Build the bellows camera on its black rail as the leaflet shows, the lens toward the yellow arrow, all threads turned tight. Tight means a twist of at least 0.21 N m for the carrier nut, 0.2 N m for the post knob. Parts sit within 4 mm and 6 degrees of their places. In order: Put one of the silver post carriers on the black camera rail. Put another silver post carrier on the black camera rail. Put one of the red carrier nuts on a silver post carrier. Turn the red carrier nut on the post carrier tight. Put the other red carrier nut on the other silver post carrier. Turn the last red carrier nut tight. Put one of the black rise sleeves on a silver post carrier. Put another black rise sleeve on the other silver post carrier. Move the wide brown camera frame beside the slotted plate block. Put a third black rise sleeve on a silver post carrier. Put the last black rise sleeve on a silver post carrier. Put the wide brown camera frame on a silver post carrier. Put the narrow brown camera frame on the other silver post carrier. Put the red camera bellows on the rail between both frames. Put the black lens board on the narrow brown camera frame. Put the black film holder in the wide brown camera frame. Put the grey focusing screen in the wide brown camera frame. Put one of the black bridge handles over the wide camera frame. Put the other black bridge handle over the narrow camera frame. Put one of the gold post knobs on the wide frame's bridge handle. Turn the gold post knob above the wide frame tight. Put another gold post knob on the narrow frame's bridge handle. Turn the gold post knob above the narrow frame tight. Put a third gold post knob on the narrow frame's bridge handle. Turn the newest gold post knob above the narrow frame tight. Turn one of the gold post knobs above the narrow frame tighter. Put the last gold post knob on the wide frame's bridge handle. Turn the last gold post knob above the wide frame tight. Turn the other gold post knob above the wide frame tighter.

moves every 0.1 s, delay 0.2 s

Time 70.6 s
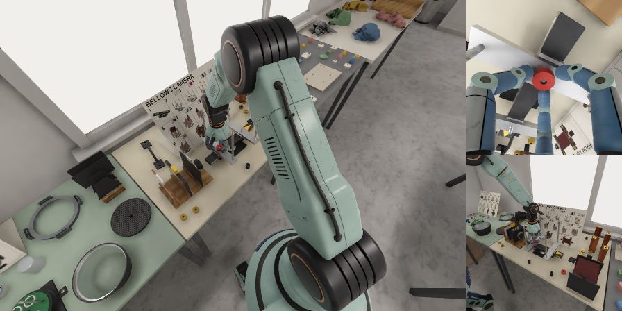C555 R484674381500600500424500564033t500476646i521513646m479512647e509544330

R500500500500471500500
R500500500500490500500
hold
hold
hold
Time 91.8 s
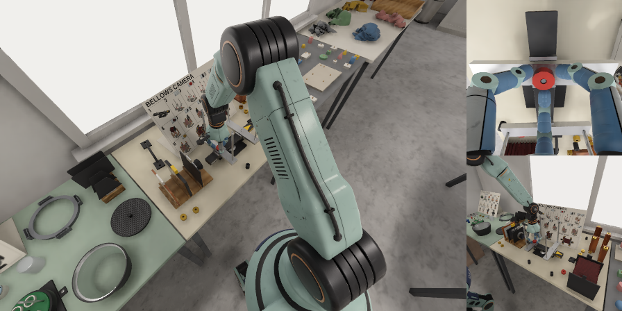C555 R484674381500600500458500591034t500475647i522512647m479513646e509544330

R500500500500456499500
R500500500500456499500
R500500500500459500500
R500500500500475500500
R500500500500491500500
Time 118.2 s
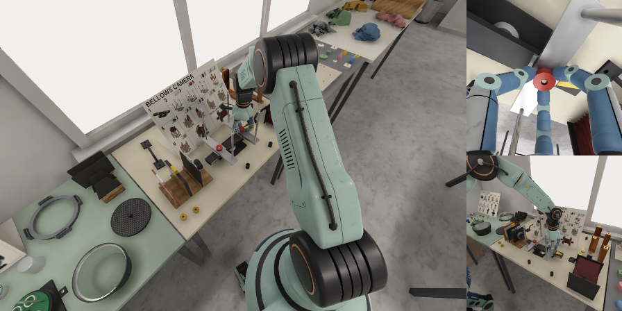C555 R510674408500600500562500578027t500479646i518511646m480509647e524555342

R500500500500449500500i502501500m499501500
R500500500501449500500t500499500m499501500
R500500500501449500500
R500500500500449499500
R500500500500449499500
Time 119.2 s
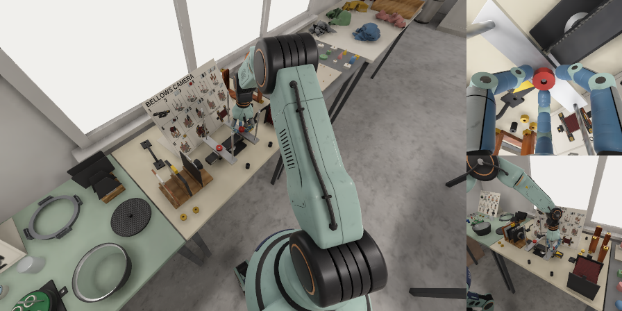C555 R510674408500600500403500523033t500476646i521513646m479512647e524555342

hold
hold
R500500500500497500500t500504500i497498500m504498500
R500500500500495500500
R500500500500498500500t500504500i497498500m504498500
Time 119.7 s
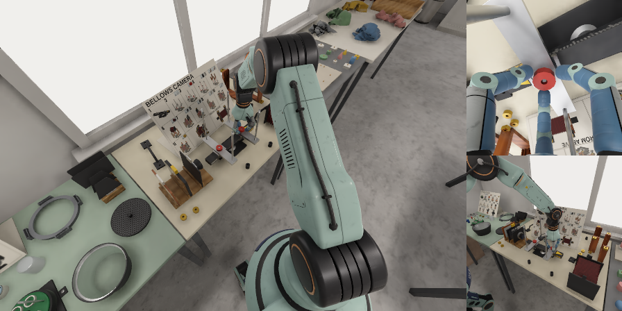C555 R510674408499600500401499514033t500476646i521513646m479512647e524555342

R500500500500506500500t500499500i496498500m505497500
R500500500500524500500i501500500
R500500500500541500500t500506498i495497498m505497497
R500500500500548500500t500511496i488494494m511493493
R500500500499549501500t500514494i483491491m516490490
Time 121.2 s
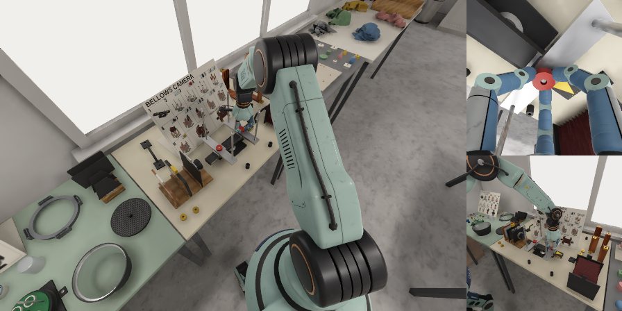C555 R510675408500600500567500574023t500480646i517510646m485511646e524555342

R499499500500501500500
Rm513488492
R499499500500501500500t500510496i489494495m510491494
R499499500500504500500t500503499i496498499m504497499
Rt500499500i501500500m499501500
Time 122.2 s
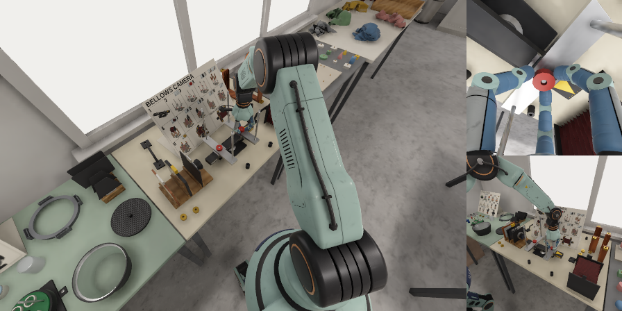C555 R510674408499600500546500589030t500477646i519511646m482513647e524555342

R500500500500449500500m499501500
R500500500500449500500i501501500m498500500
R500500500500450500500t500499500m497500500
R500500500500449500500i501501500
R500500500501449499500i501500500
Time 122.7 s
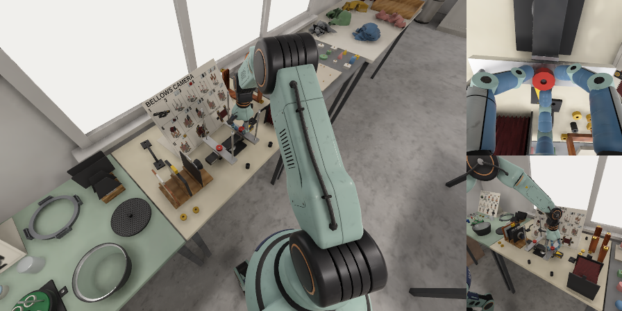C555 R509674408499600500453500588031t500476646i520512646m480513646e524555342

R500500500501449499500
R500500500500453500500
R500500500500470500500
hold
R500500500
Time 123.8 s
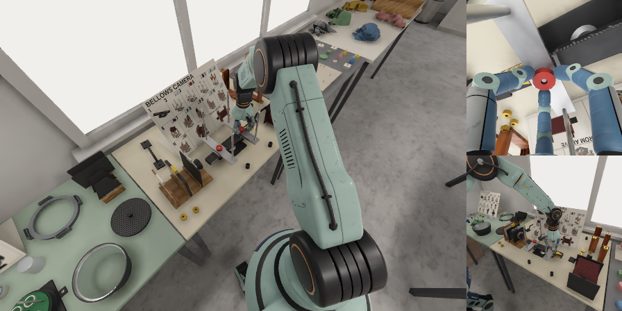C555 R510674408499600500401499512029t500478646i519511646m480512646e524555342

R500500500500524500500t500501500i500499500m499500500
R500500500500541500500t500506498i493496497m505496497
R500500500499548500500t500511495i487493494m511493494
R500500500499549501500t500514493i483491491m516491492
R500500500500550501500t500513494m515492493
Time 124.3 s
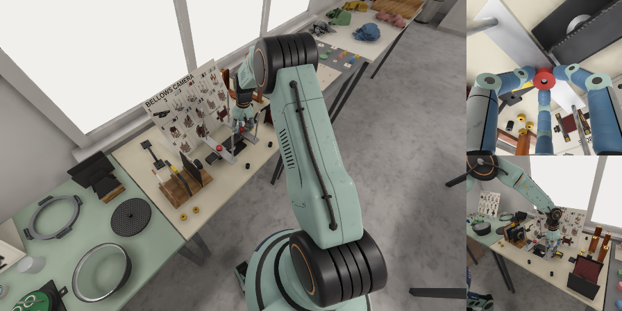C555 R510674408500600500410500543026t500479647i519510646m482510646e524555342

R499499500500550500500
R499499500500549500500m514493493
R499499501500549501500i485491492
R499499501500550501500
R499499501500550500500
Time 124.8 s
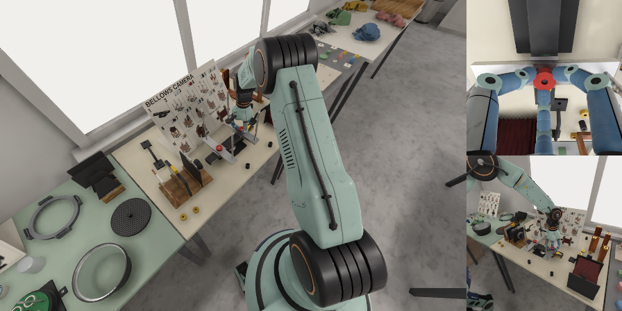C555 R510674408500600500481500598023t500480646i517510646m483509646e524555342

R499499501500550500500
R499499501500546501500
R499499501500529501500
hold
hold
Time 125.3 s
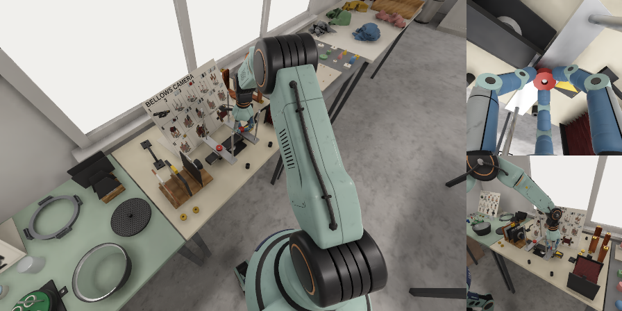C555 R510674408500600500566501575023t500480646i517510646m483509646e524555342

R500499501501500500500
hold
hold
R499499501500504500500t500510496i489492494m511495495
Rt500503499i496497499m504498499
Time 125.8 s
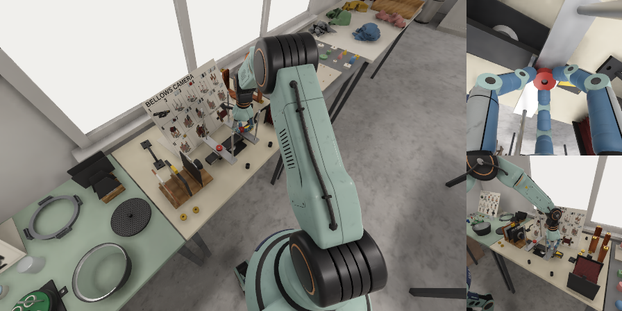C555 R510675408500600500573500568023t500480646i517510646m483509646e524555342

R500499501500483500500t500499500i501501500m499500500
R500500501500461500500t500497500i503502500m497501500
R500500501500451500500
R500500500500448500500t500498500
R500500500501449500500m500501500
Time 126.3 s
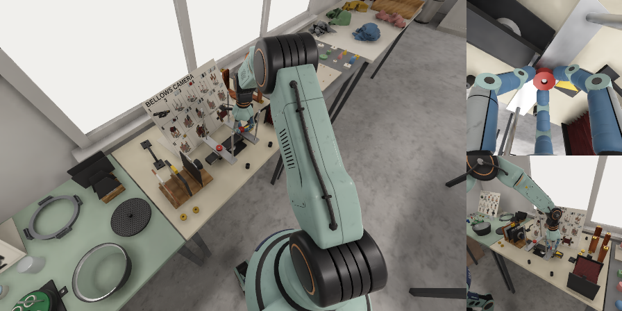C555 R510674408500600500555500583028t500478646i519511646m480509646e524555342

R500500500501449499500
R500500500500449499500t500499500i501500500m499502500
R500500500500449500500
R500500500500450500500t500499500i501501500
R500500500500449499500m499501500
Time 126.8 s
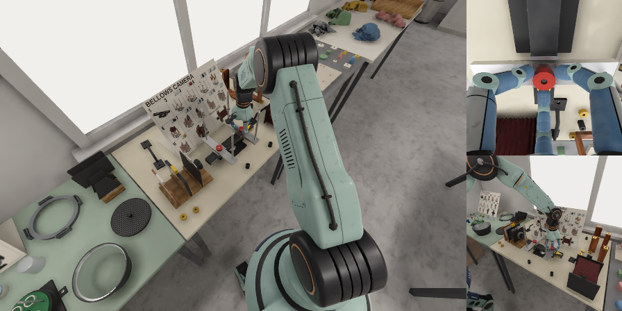C555 R510674408500600500462500592031t500476646i521512646m480511646e524555342

R500500500500449499500
R500500500500452500500
R500500500500471500500
hold
hold
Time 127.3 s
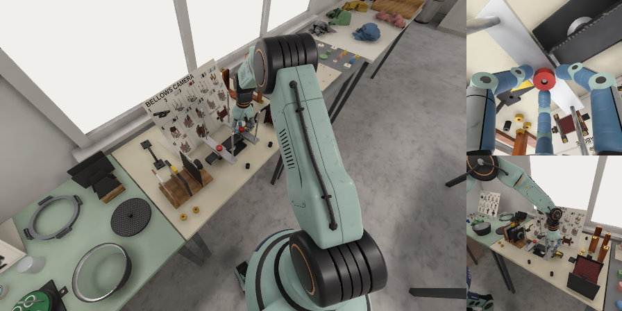C555 R510674408500600500403500523034t500475647i522513646m479513646e524555342

hold
R500500500500497500500t500505500i496498500m503498500
R500500500501494500500
R500500500500498500500t500505500i496498500
R500500500500506500500t500499500i496497500m503498501
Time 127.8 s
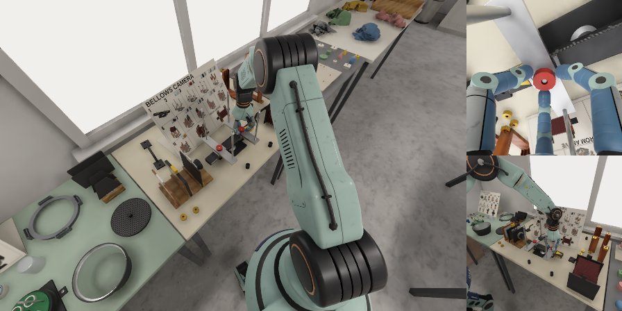C555 R510674408500600500401500513032t500477647i521512646m479512646e524555342

R500500500500524500500t500499500i500499500m503498501
R499500500500541501500m504497500
R500500501500548501500t500505499i495498498m504497498
R501500500499550500500t500510496i488494494m510494494
R500500499499549500500t500514494i483491492m515490491
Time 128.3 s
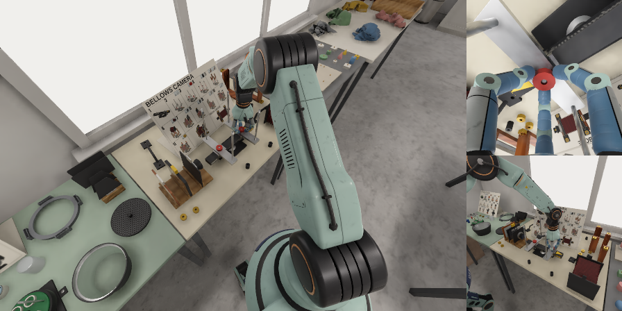C555 R510674408499600500409499542027t500478647i519510647m483511647e524555342

R500500500500550500500t500513494i483490491m515489491
R500499500500550501500t500513494m514489491
R500499500500549501500
R500499500500549500500i485491492
R500499500500549500500
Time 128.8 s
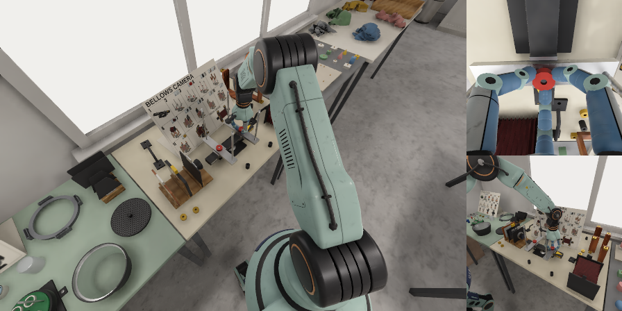C555 R510675408500600500481500598023t500480646i516510646m484511646e524555342

R500499500500550501500
R500499500500546501500
R499499500500529500500
R499499500500510500500
hold
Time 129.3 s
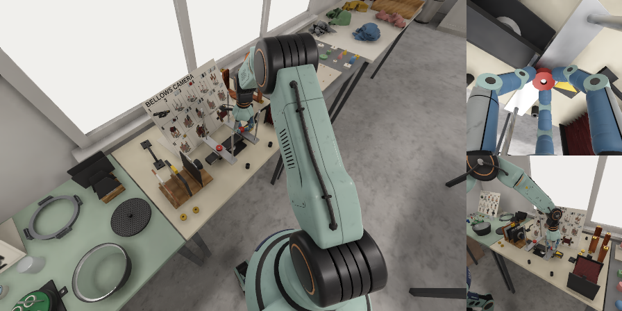C555 R510675408499600500566501575023t500480646i516510646m484511646e524555342

R500499500500500500500
hold
R499499500t500510496i489492494m510491494
R499499500500504500500t500503498i496497498m504497498
Rt500499500i501501500m499501500
R500499500500484500500t500497500i503502500m498501500
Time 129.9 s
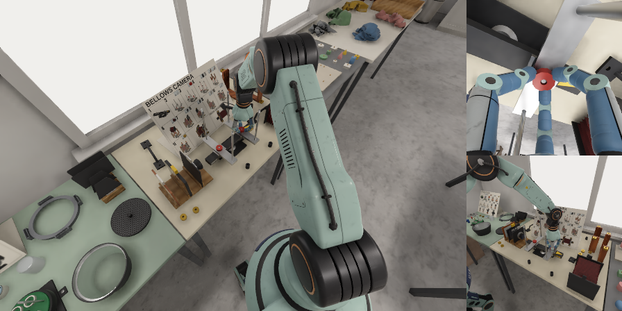C555 R510675408499600500574500568023t500480646i516510646m483511646e524555342

R500499500500461500500t500496500i503502500m497501500
R500500500500451500500t500497500
R500501500501449499500t500499500m498501500
R500501500501449499500i502500500
R500500499500449500500m499500500
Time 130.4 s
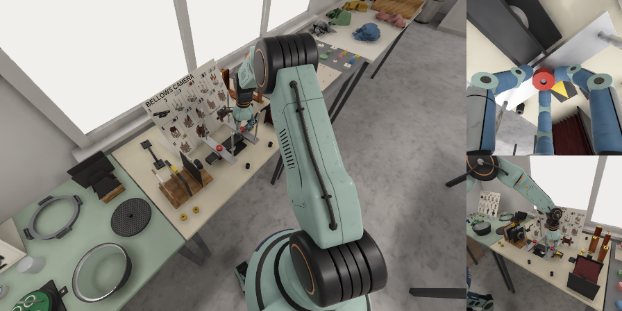C555 R510674408499600500528500596032t500475647i520512646m480512647e524555342

R500500500500449500500m499500500
R500500500500449499500t500499500
R500500500500449499500
R500500500500449500500
R500500500500449500500
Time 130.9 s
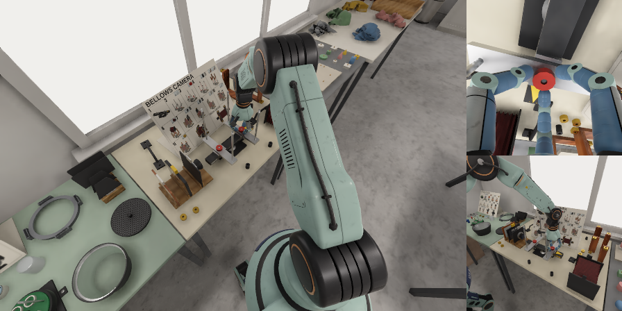C555 R510674408500600500437500578034t500475647i521512646m479513647e524555342

R500500500501453499500
R500500500501470500500
R500500500500490500500
hold
hold
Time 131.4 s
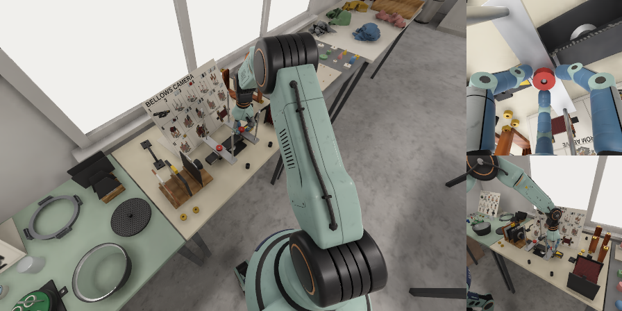C555 R510674408499600500401499514034t500475647i521512646m479513647e524555342

R500499500500497500500t500505500i496498500m504497500
R500499500500495500500
R500500500500499500500t500505500i496498500m504497500
R500500500500506500500t500505500i496498500m502499500
R500500500500523500500t500503499i497498499m504498498
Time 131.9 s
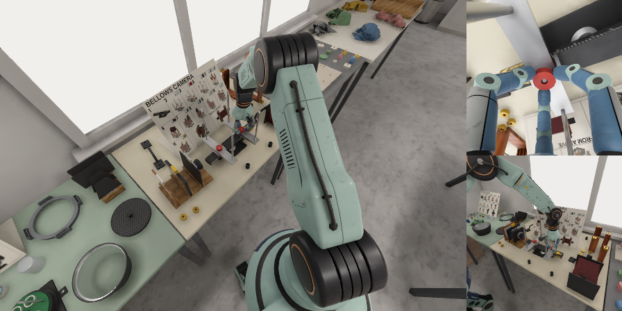C555 R510674408500600500401500511027t500479647i518511647m481511647e524555342

R500500500500540500500t500507496i490494495m510494495
R500500500500549501500t500512494i484491491m516490491
R500500500499550501500t500512494i483492491
R500500500499550501500
R499500500500549500500
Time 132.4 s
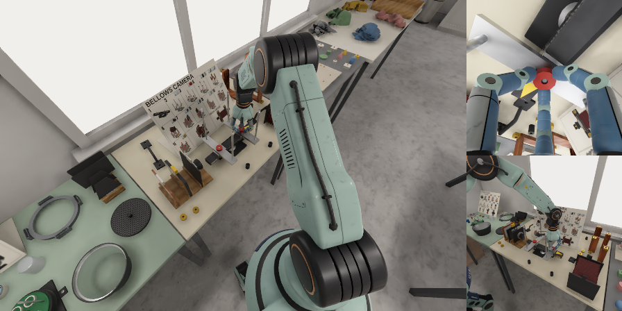C555 R510674408499600500425499566023t500480646i518509646m483509646e524555342

R499499500500550500500
R499499500500550500500
R499499500500550501500
R499499500500550501500
R500499501500550501500
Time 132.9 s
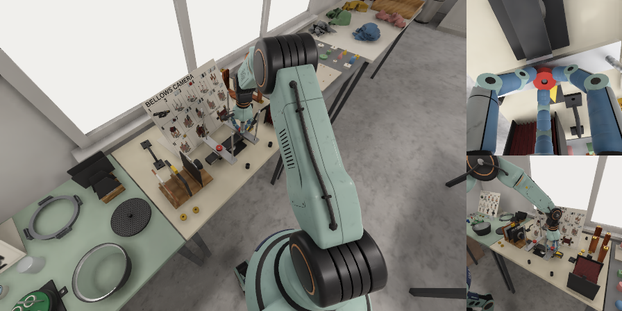C555 R510675408500600500509500600023t500481646i517510646m483509646e524555342

R499499501500546500500
R499499501500529500500m515493493
hold
hold
hold
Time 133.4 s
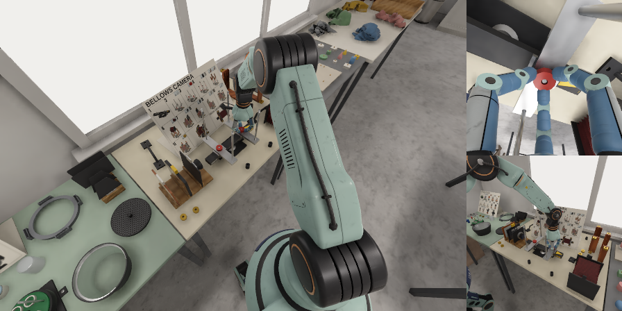C555 R510675408500600500573500568023t500481646i517510646m483509646e524555342

R500499501500504500500t500506497i492496496m508496496
Rt500499500i499500500m501500500
R500499501500484500500t500498500i502501500m498501500
R500499500501461500500t500497500i503502500m497502500
R500500500501451500500
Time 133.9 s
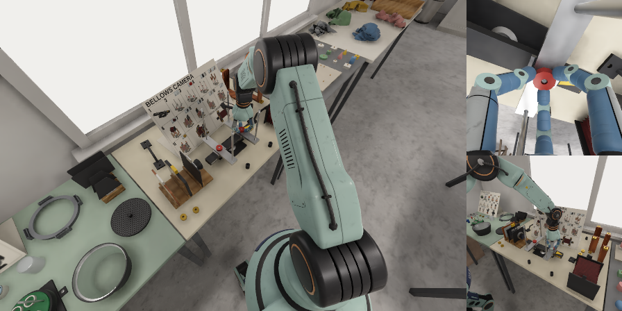C555 R510674408500600500573500568026t500479646i518510646m481509646e524555342

R500501500500449500500
R500501500500449500500t500499500
R500500500500449499500
R500499500500449499500t500499500i501500500m499501500
R500500500500449500500
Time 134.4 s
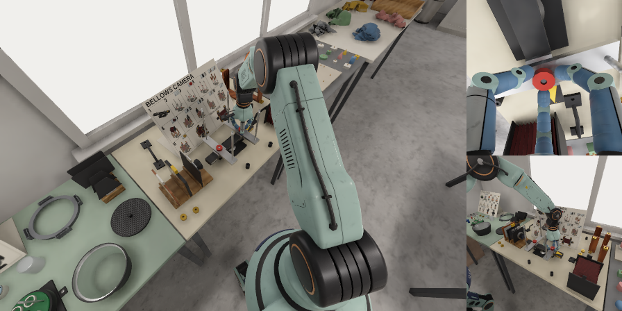C555 R510674408500600500481500598032t500476646i520512646m479511646e524555342

R500500500500449500500
R500500500500449499500
R500500500501449499500
R500500500501453500500
R500500500500470500500
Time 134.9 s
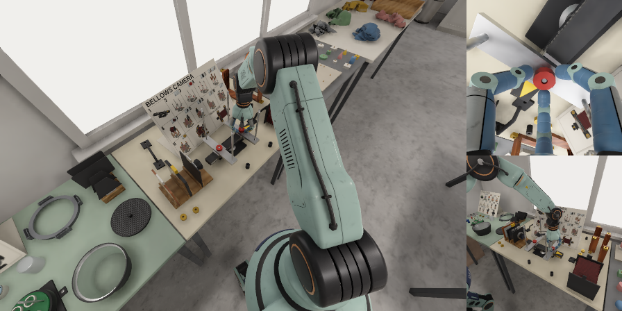C555 R510674408500600500408500540033t500476646i521512646m478512646e524555342

hold
hold
R500500500500500500500
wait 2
R500500500500497500500t500504500i496498500m504498500
R500500500500495500500
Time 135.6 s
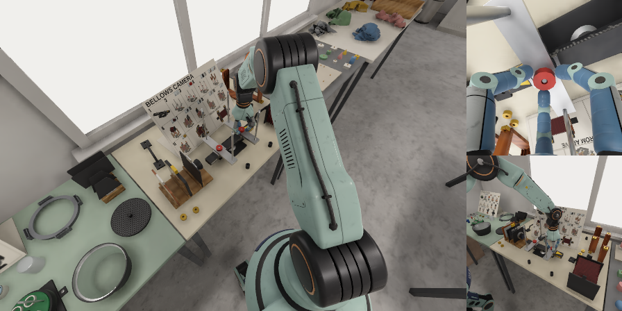C555 R510674408499600500401499514033t500476646i521512646m478512646e524555342

R500500500500498500500t500504500i496498500m504498500
R500500500500506500500t500504500i496498500m504498500
R500500500500524500500t500502500i497498499m503499499
R500500500500541500500t500506497i491495495m509495495
R499500500500548500500t500511494i484492491m514491492
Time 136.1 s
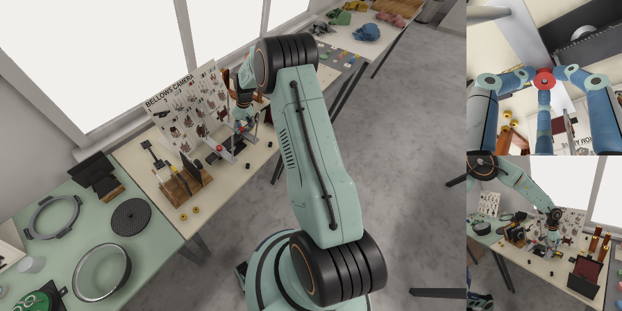C555 R510674408500600500404500526026t500479647i518510647m482511647e524555342

R499500500500549501500t500512494i483492491m515491492
R500499500500549501500
R500499500499550501500i485492492
R500499500499549500500
R500499500500549500500
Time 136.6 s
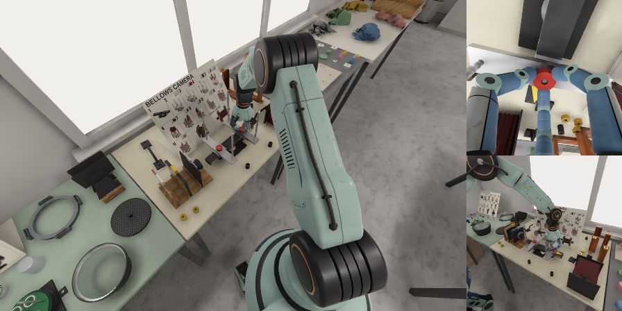C555 R510675408499600500463500593023t500480646i517509646m483509646e524555342

R499499500500550500500
R500499500500550501500
R500499500500550501500
R500499500500546500500
R500499501500529500500
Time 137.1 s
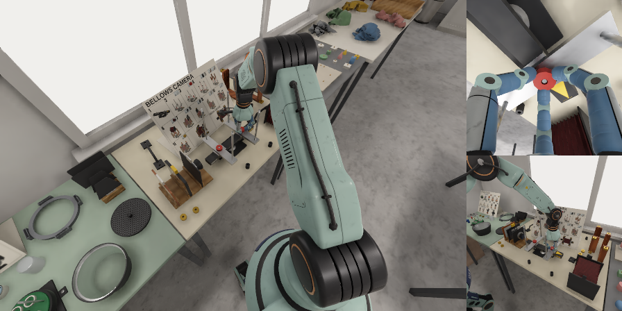C555 R510675408499600500553500585023t500480646i517509646m483509646e524555342

hold
hold
hold
R500499500500504500500t500506498i492496497m507496497
Rt500500501i499500500m501500500
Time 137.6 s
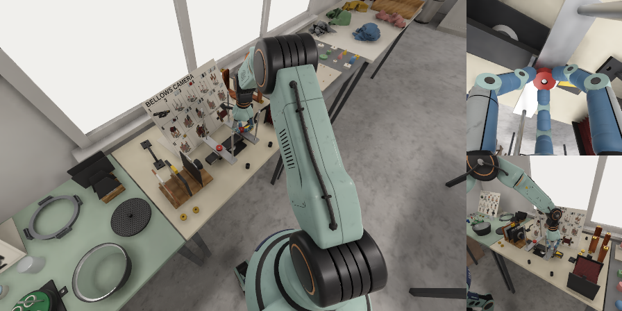C555 R510675408500600500573500568023t500480646i517509646m483509646e524555342

R500499500500484500500t500498500i502501500m498501500
R500499500501461500500t500497499i502501499m498501499
R500500500501451500500t500498499m499501499
R500500500500449499500t500499500
R500501500500449499500
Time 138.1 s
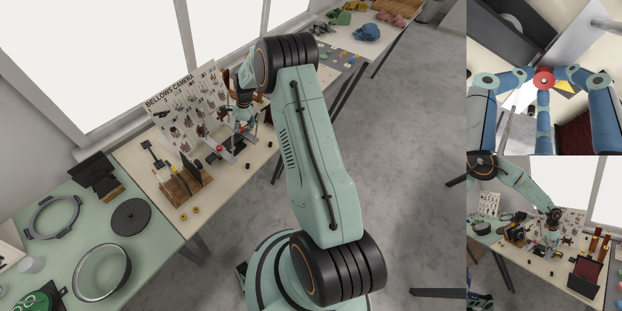C555 R510674408499600501546500589029t500477646i519511646m480510646e524554342

R500500500500449500500i501501500m499501500
R500500500500449500500t500499500i501501501m499502501
R500500500500449499500i501501501
R500500500500449499500m499501501
R500500500500449500500
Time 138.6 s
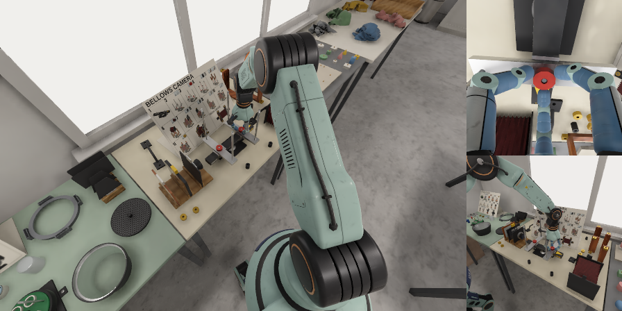C555 R510674408499600500453500588031t500476646i521511646m480511646e524555342

R500500500500449500500i500501500
R500500500501453500500
R500500500501471500500m499501500
R500500500500490499500i501500500
hold
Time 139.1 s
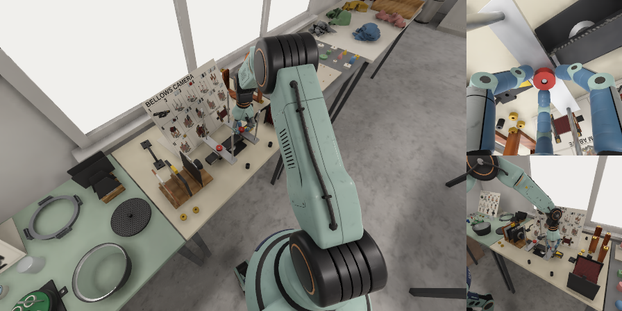C555 R510674408499600500402499518033t500476646i521512646m479512647e524555342

hold
R500500500500497500500t500504500i496498500m504498500
R500500500500495500500
R500500500500499500500t500504501i496498500m504497500
R500500500500506500500t500499500i496498500m504497500
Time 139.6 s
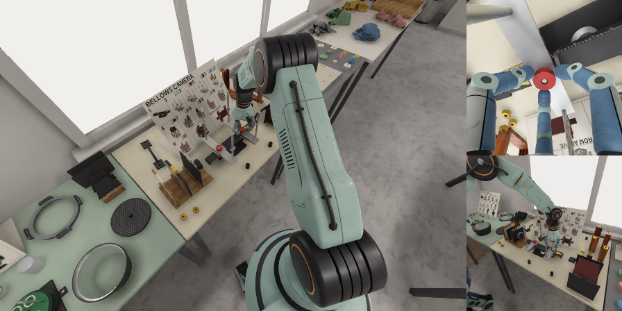C555 R510674408500600500401500511030t500478646i520512647m480512647e524555342

R500500500500523501500t500501500i499500500m501499500
R500500500500541501500t500506498i493496497m506497497
R500500500500548500500t500511495i487493493m512493493
R500500500500549500500t500513494i482491490m516490490
R500499501500550501500
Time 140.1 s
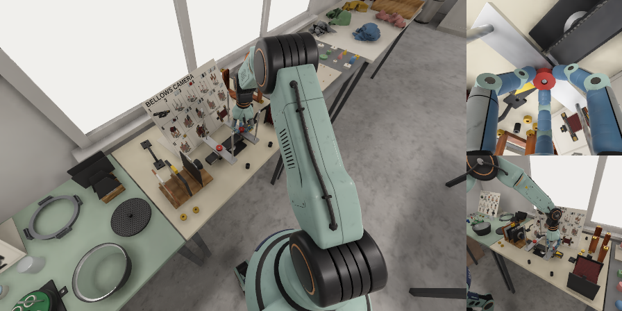C555 R510674408500600500414499551025t500480646i519509647m483511647e524555342

R500499501500550501500t500511495i483493491
R500499500499550500500m515490492
R500499500499549500500m514490492
R500499500500549501500
R500499500501550501500
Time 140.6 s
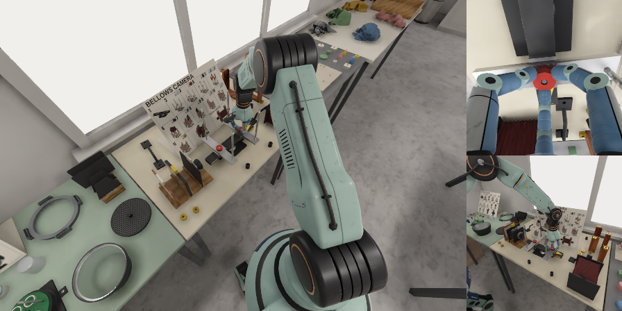C555 R510675408500600499490501600023t500481646i518508646m484510646e524555342

R501499500500550500500i483494492m515490492
R500499500500546500500
R500499500500529500500
hold
hold
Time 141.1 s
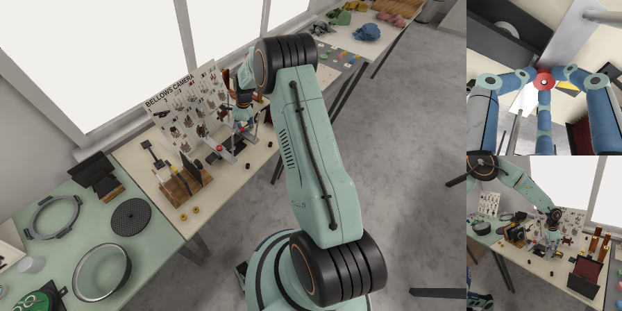C555 R510675408500600500571500571023t500481646i517509646m483510646e524555342

hold
Ri482495492
hold
R501498500
hold
hold
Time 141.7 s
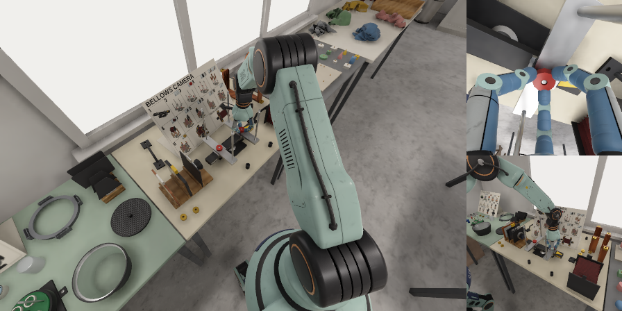C555 R510675408500600500573500569023t500481646i517509646m483510646e524555342

R501498500500505500500t500506497i491497496m508495496
Rt500501500i499500500m501500500
R501498500500484500500t500498500i502501500m498501500
R500498499500461500500t500497500i503502500m497502500
R500500499500451500500
R500500500500450500500
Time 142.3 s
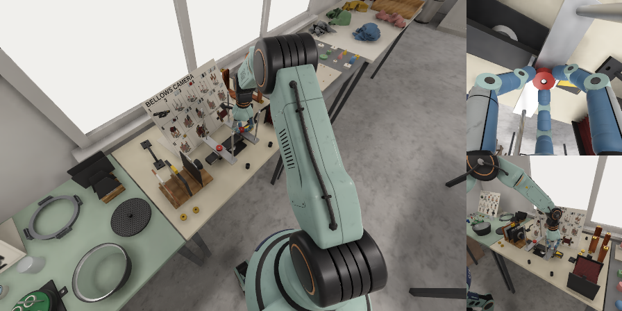C555 R510674408500600500568500573027t500478647i518510647m482510647e524555342

R500500500500449500500t500499500i501501500m499501500
R500500500501449500500t500499500i501501500
R500500500501449499500t500499500
R500500500500449499500m499500500
R500500500500450500500t500499500
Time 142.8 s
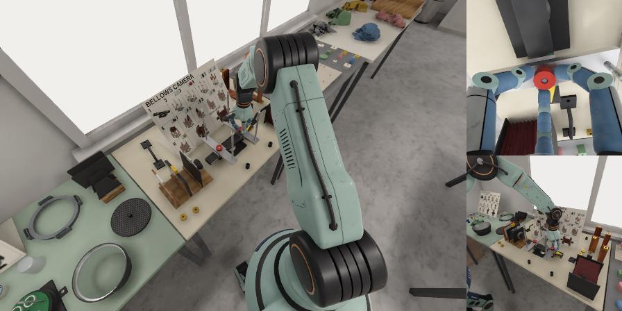C555 R510674408499600500471499596033t500476646i521512647m479512646e524554342

R500500500500450500500
R500500500500449499500
R500500500500452499500
R500500500500470500500
R500500500500490500500
